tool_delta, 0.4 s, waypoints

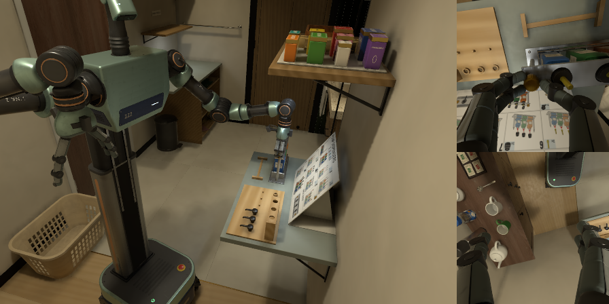R -331 392 595, 0 100 0, 50 0 87, 126, tips 0 -75 146, 12 74 147, -12 74 147. L 271 716 1223, 0 100 0, 41 0 91, 20, tips 0 19 144, 12 -19 147, -12 -18 146. Base. Camera 882, 1 51 86, 100 -3 0

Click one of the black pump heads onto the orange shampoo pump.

R501500500500500500500 L497469470500499499502t500501501i500498500m500498501 B500500500
